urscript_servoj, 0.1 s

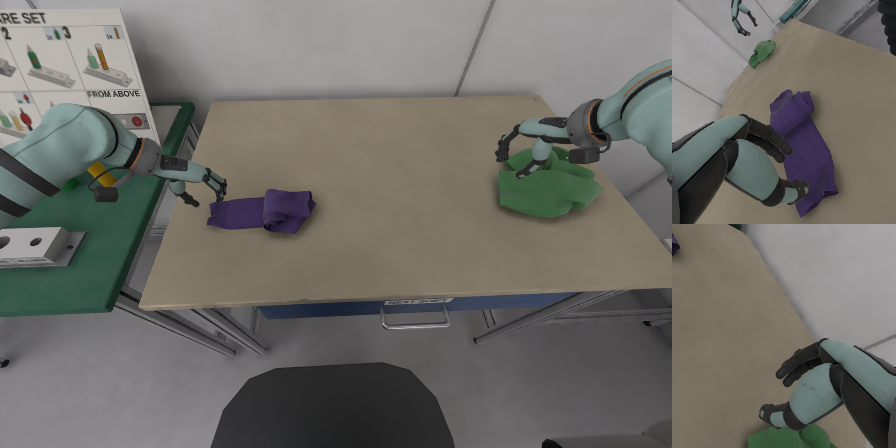R joints 28 70 -1 113 99 -93 40, 487 -349 282, 0 0 -100, 94 34 0, 33, tips 12 17 104, 18 62 105, 4 62 106. L joints 49 67 -38 97 125 -77 -24, 494 238 202, 0 -3 -100, -24 97 -3, 33, tips 13 -16 104, 18 -62 105, 3 -62 105. Torso joints 238. Base. Head -3 49. Camera 138 -4 630, 55 -3 -83, -5 -100 1
servoj([0.4853, 1.2203, -0.0210, 1.9742, 1.7286, -1.6144, 0.6905]) # right
rq_move(151) # right
set_thumb([0.012, 0.017, 0.104]) # right
set_index([0.018, 0.062, 0.105]) # right
set_middle([0.004, 0.062, 0.106]) # right
servoj([0.8586, 1.1653, -0.6717, 1.6983, 2.1840, -1.3482, -0.4253]) # left
rq_move(151) # left
set_thumb([0.013, -0.016, 0.104]) # left
set_index([0.018, -0.062, 0.105]) # left
set_middle([0.003, -0.062, 0.105]) # left
set_torso([0.238])
set_base([0.000, 0.000, 0.0000])
set_head([-0.0508, 0.8493])

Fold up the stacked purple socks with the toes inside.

set_thumb([0.012, 0.017, 0.105]) # right
set_middle([0.004, 0.063, 0.105]) # right
servoj([0.8743, 1.0885, -0.6857, 1.5749, 2.2439, -1.4437, -0.5874]) # left
rq_move(150) # left
set_head([-0.0520, 0.8522])
